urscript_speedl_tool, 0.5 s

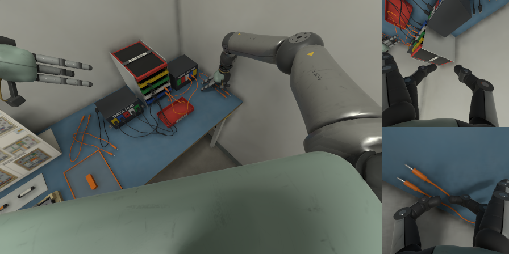R 168 636 624, -4 99 12, -100 -5 5, 12, tips 0 -16 128, 23 99 132, 0 13 130, -23 100 132. L -397 288 347, 12 75 65, -98 1 18, 34, tips 0 27 145, 23 -99 132, 0 -25 146, -23 -102 129. Base. Camera 658, 0 88 48, 100 0 0

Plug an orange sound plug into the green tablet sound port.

speedl(in_tool([0.002, -0.003, 0.019, 0.00, 0.00, -0.02]), a=5) # right
rq_move(229) # right
set_thumb([0.000, 0.000, 0.000]) # right
set_index([0.000, 0.000, 0.000]) # right
set_middle([0.000, 0.000, 0.000]) # right
set_ring([0.000, -0.002, 0.001]) # right
speedl(in_tool([0.000, 0.001, 0.000, 0.00, 0.00, 0.00]), a=5) # left
rq_move(186) # left
set_thumb([0.000, 0.000, 0.000]) # left
set_index([0.000, 0.000, 0.000]) # left
set_middle([0.000, 0.000, 0.000]) # left
set_ring([0.000, 0.000, 0.000]) # left
set_base([0.000, 0.000, 0.000])
